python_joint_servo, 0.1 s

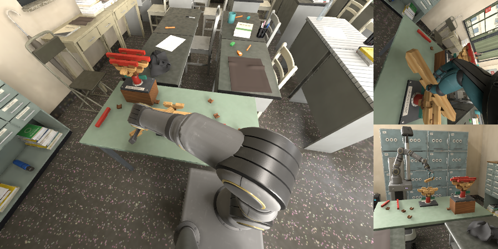R joints -86 12 -22 108 -27 30 25, 301 401 262, 19 -17 -97, 57 82 -3, 15, tips 14 25 105, 17 53 106, 3 52 105. Torso joints 584. Base. Head 10 57. Camera 8 172 763, 54 9 -84, 17 -98 0
arm.servo_j([-1.497, 0.215, -0.390, 1.887, -0.477, 0.517, 0.443])
arm.gripper.move(0.015)
arm.move_thumb(0.014, 0.025, 0.105)
arm.move_index(0.017, 0.053, 0.106)
arm.move_middle(0.003, 0.052, 0.105)
torso.move(0.584)
base.move(0.000, 0.000, 0.000)
head.move(0.175, 0.994)

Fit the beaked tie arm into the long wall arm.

arm.servo_j([-1.185, 0.220, -0.231, 1.812, -0.095, 0.463, -0.213])
arm.gripper.move(0.000)
arm.move_thumb(0.014, 0.042, 0.099)
arm.move_index(0.017, 0.044, 0.103)
arm.move_middle(0.004, 0.046, 0.102)
